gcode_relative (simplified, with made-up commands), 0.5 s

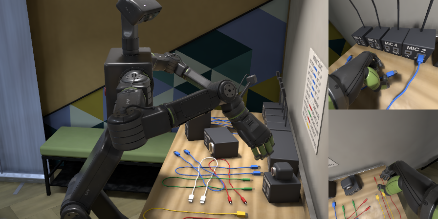R 416 -392 290, 29 46 -84, 60 -77 -21, 19, tips 15 30 124, 21 64 125, 4 64 125, -12 65 122, -27 67 109. L 575 361 38, 23 -33 -92, -84 -54 -1, 16, tips 17 -25 107, 17 -69 108, 7 -44 74, -10 -40 66, -21 -40 59. Base. Camera 75 -1408 794, 5 94 -35, 100 -5 0

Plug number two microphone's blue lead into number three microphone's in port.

T1 G91 G1 X0.4 Y-0.3 Z-0.3 A0.0 B0.0 C0.0 S19.8
T2 G91 G1 X9.1 Y-16.0 Z-34.8 A3.2 B2.1 C0.3 S16.0
